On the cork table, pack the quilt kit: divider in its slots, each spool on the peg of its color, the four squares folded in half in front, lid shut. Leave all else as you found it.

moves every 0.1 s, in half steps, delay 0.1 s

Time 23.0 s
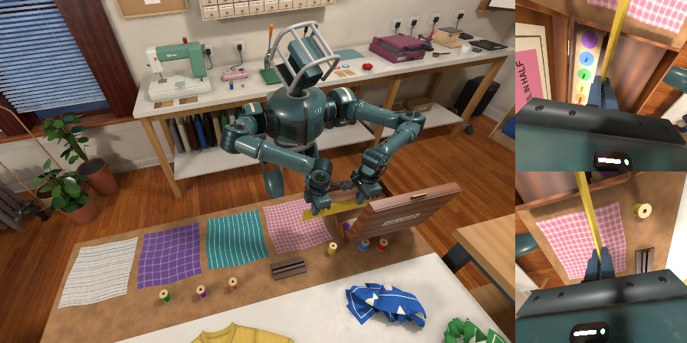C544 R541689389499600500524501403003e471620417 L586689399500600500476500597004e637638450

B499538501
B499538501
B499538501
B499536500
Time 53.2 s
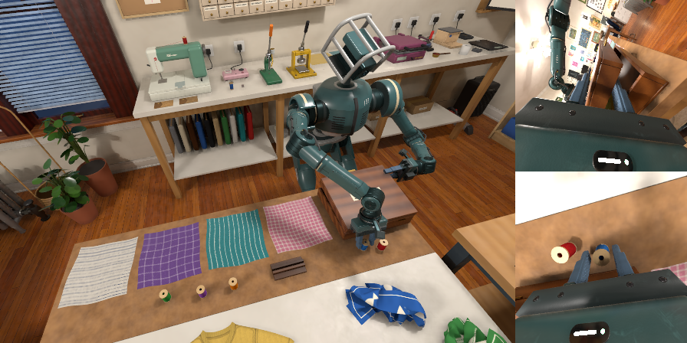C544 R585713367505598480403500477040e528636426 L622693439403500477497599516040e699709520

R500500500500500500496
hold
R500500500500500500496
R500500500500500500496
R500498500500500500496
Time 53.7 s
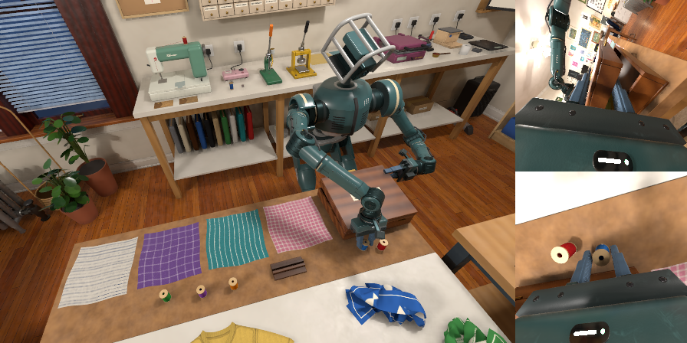C544 R585713367505598480403500477032e528636426 L622693439403500477497599516040e699709520

R500498500500500500496
R500500500500500500496
R500500500500500500496
hold
R500500500500500500496
hold
R500500500500500500505
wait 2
R500490500
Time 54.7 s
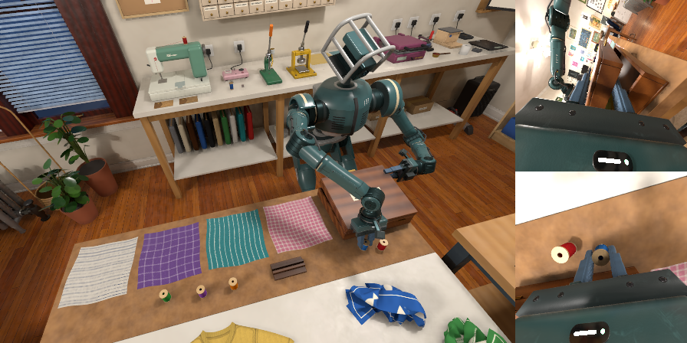C544 R585713367505598480403500477027e528636426 L622693439403500477497599516040e699709520

R500480498
R497466496
R491460496
R475458495e482474510
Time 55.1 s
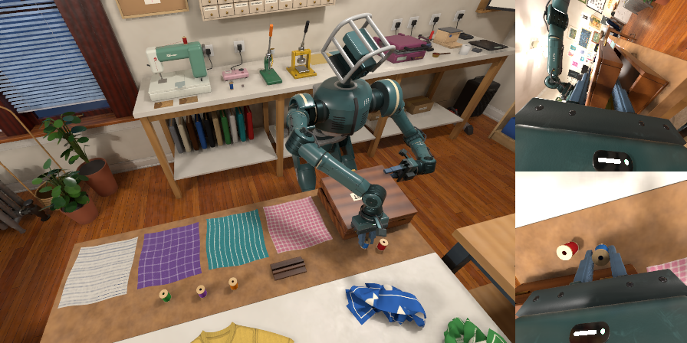C544 R584708367505598480403500477027e528634426 L622693439403500477497599516040e699709520

R458460492
R439468492
R429476494
R426478496
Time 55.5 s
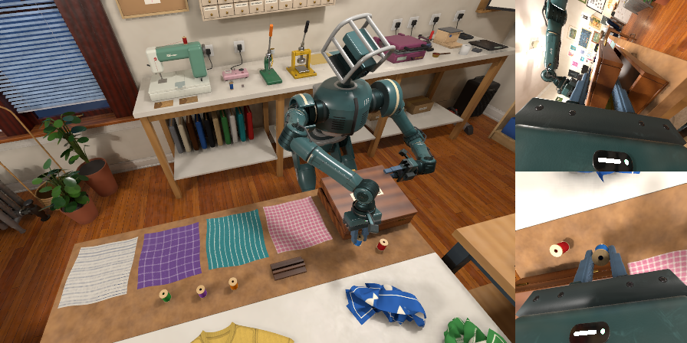C544 R574700365505598480403500477027e521630428 L622693439403500477497599516040e699709520

R427478500
R429480512
R433484523
R440486536
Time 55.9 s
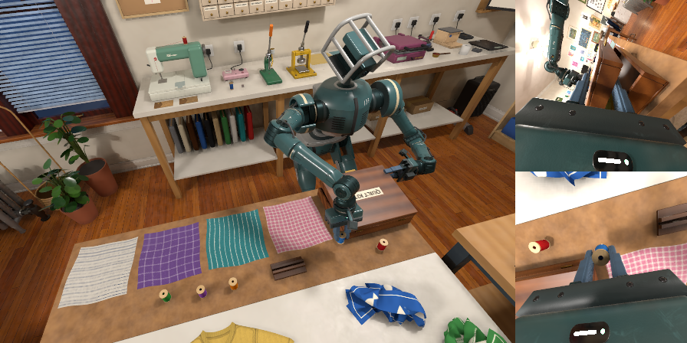C544 R558696366505598480403500477027e509628433 L622693439403500477497599516040e699709520

R447490543
R449490549
R453490548
R463492538e453512532
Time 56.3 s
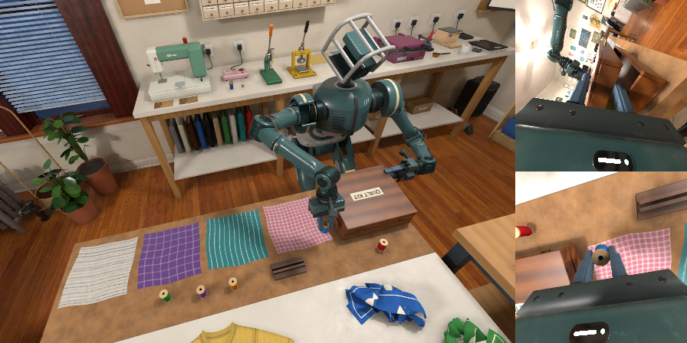C544 R546693376505598480403500477027e495627441 L622693439403500477497599516040e699709520

R473496528
R485498515
hold
hold
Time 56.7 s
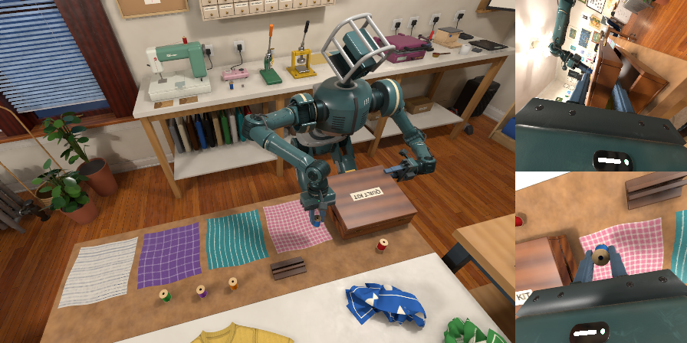C544 R541692381505598480403500477027e487629446 L622693439403500477497599516040e699709520

hold
L500486498506500501500
L499474494515500503500
L500460488524500506500
L502450481528500507500
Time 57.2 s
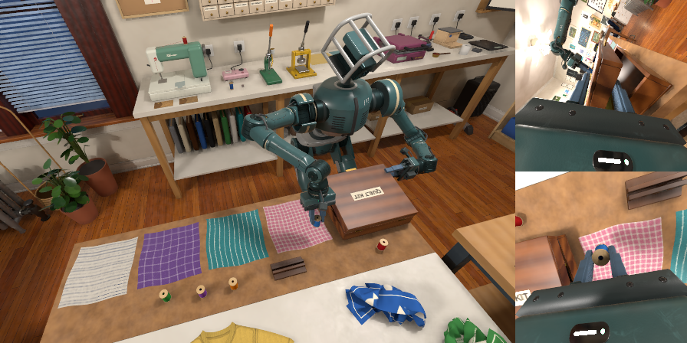C544 R541692381505598480403500477027e487629446 L622691438403501477496598522040e700708519

L504446477530498506500
L505448473532498506500e519472462
L506450470530500508500e516470458
L508452468530500508500
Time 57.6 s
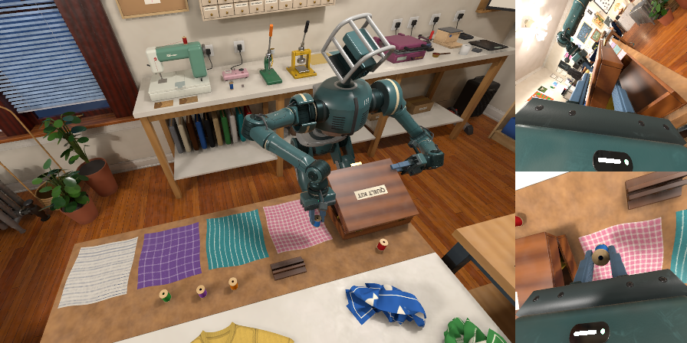C544 R541692381505598480403500477027e487629446 L623680433403501477491590543040e704703511

L507456466530500506500
L509456462530500506500
L508460460532500506500
L510460457532500508500
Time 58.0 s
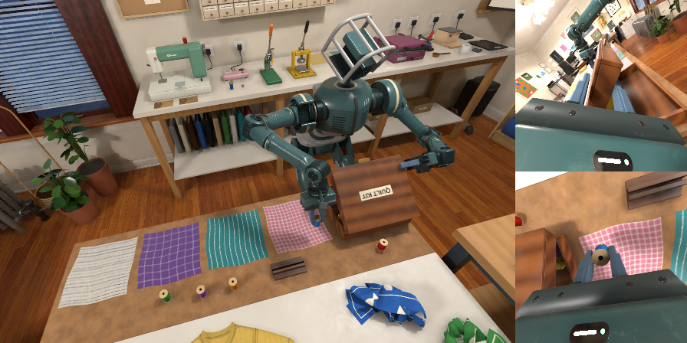C544 R541692381505598480403500477027e487629446 L624670426403501478486577562040e706697502

L510466457530500508500
L509468455530498506500
L509470453530498506500
L511472451530500506500e494468458
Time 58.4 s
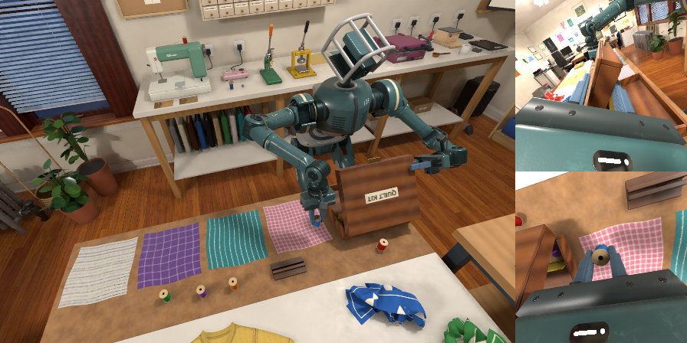C544 R541692381505598480403500477027e487629446 L627662416403501477482559579040e705691493

L510476449532500506500e492468459
L510480449532500506500e486472460
L512484447530498508500e484474462
L511486445530498508500
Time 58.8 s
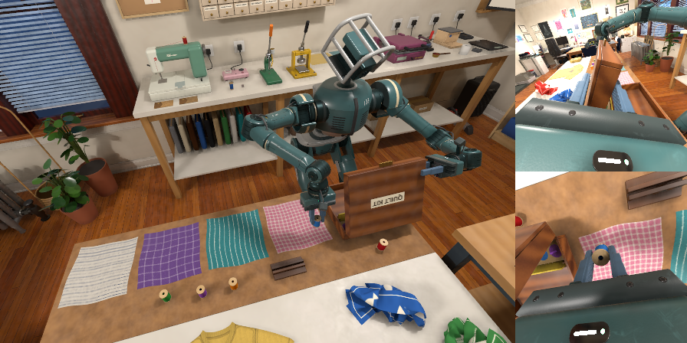C544 R541692381505598480403500477027e487629446 L629657405403501478480538590040e702685483

L512492447530500506500
L511494445532500506500
L511498445532500506500
L511500445530500506500
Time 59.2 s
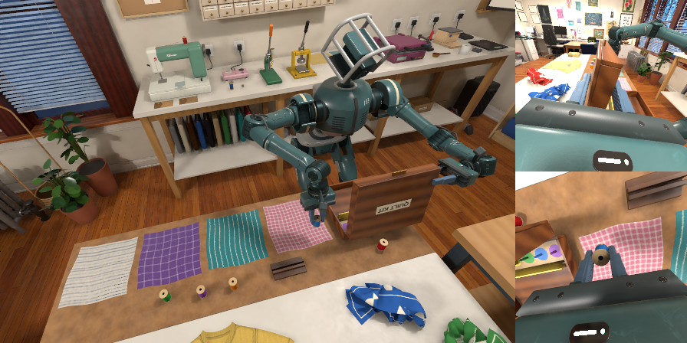C544 R541692381505598480403500477027e487629446 L632654393403501477478514596040e698679475

L512504447530500506500
L510506447530498506500
L508508458524498506500
L506506470517500503500
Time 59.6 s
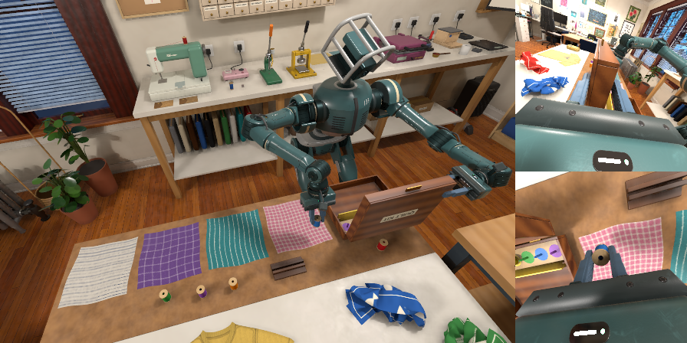C544 R541692381505598480403500477027e487629446 L635655381403500477477491597040e690673466

L503504485511500502500
hold
hold
hold
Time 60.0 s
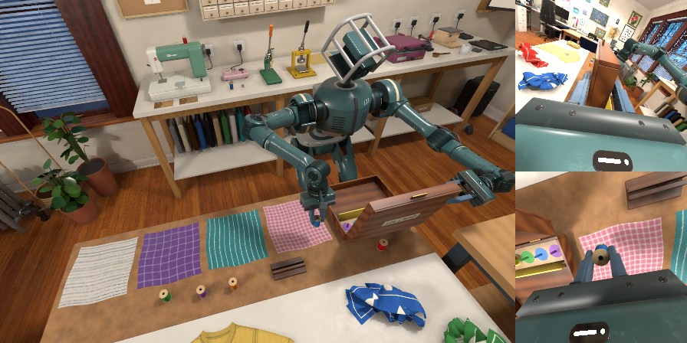C544 R541692381505598480403500477027e487629446 L636656377403500477478482596040e686670463

R515500505
R535500511
R554500516498500502500
R565498520
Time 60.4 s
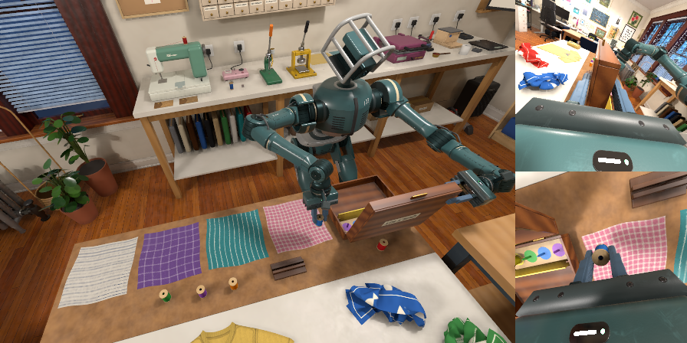C544 R545692382505598480403500477027e488628445 L636656377403500477477482596040e687670463

R572498522
R574500522
R571502518e544484477
R568502515e547482478
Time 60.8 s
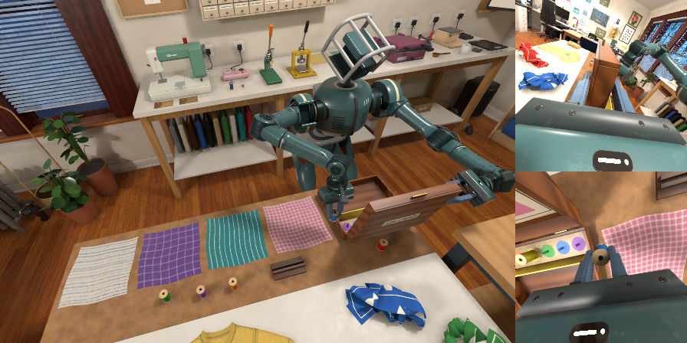C544 R560692387504598479403499477027e496626440 L636656377403500477477482596040e687670463

R570502513
R567504509
R560508506
R551510502
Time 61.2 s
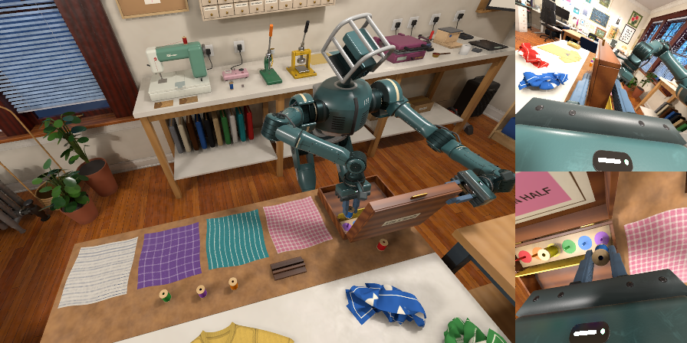C544 R575693390504598479403499477027e508623435 L636656377403500477477482596040e687670463

R538514495
R522518489
R512516489
R509512492
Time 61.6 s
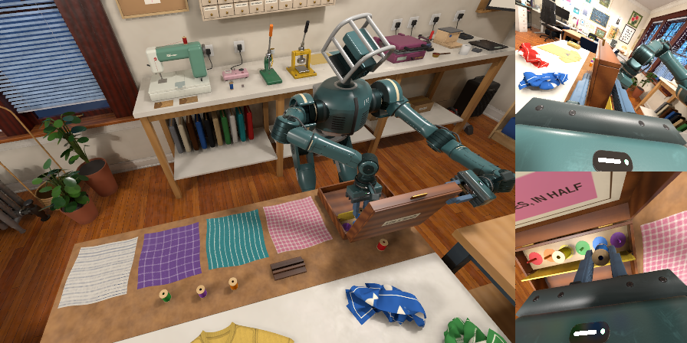C544 R583696389504598479403499478027e515624432 L636656377403500477477482596040e687670463

hold
R500502498
hold
hold
hold
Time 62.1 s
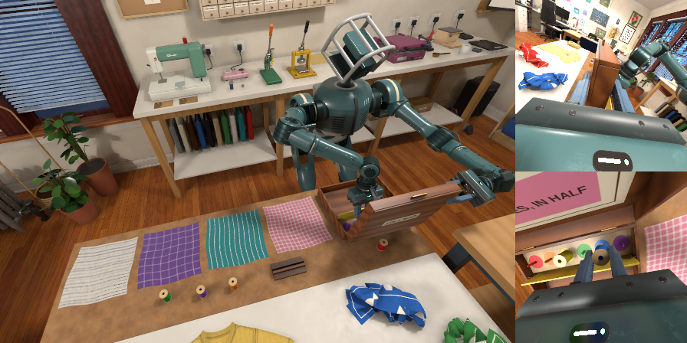C544 R584697388504598479403499477027e517625431 L636656377403500477477482596040e687670463

R500502502
R500506502
R500508502
R500510502
R500512500
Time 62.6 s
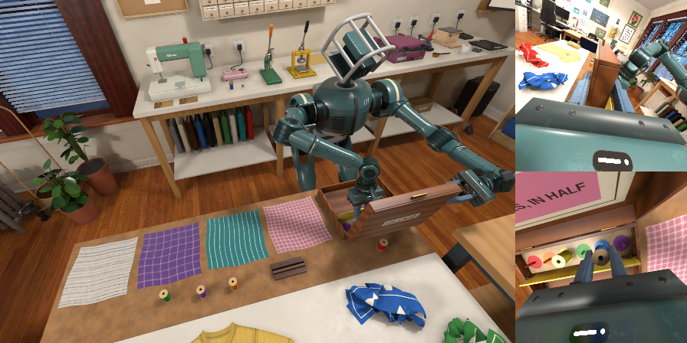C544 R585699388504598479403499477027e517625431 L636656377403500477477482596040e687670463

R500512500
R500512500
R500512500
R500514500
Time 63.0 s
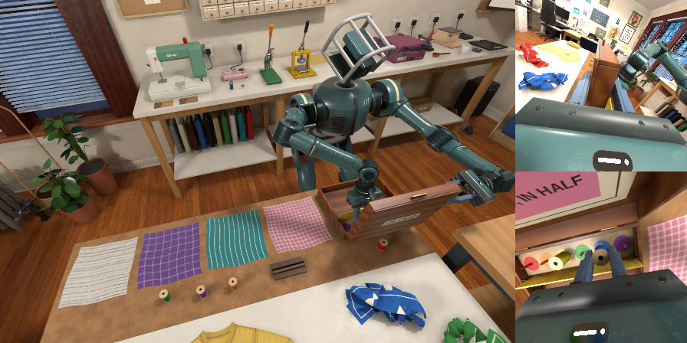C544 R584701388504598479403499477027e517626430 L636656377403500477477482596040e687670463

R500516500
R500518500
R500514500
R500510500
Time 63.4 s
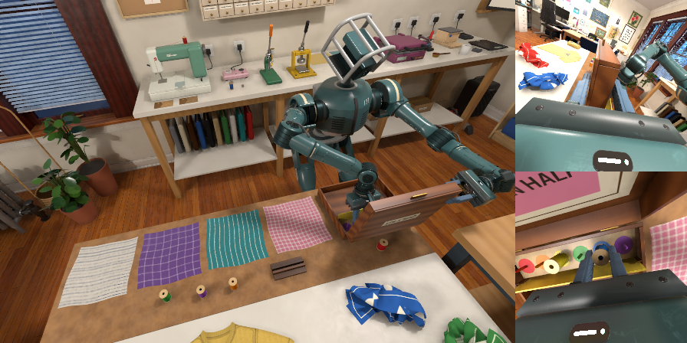C544 R584705388504598479403499477027e517628430 L636656377403500477477482596040e687670463

hold
hold
hold
R500500500500500500514
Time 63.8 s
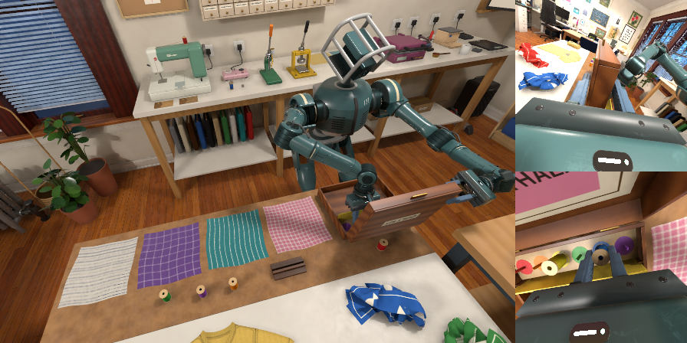C544 R584706388504598479403499477027e517629430 L636656377403500477477482596040e687670463

R500500500500500500509
hold
hold
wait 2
R498490502
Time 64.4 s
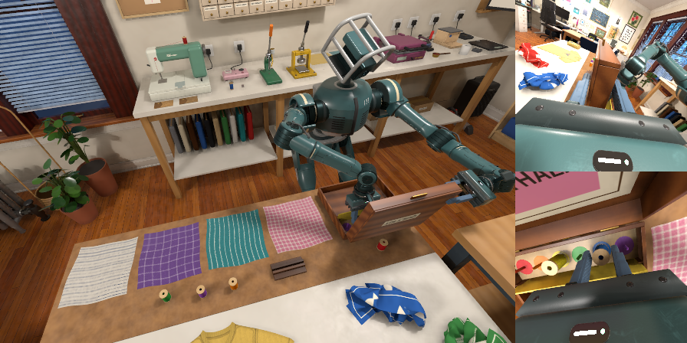C544 R585706388504598479403499477036e517629430 L636656377403500477477482596040e687670463

R497480507e495484507
R498468509e494478509
R496460511
R484458509
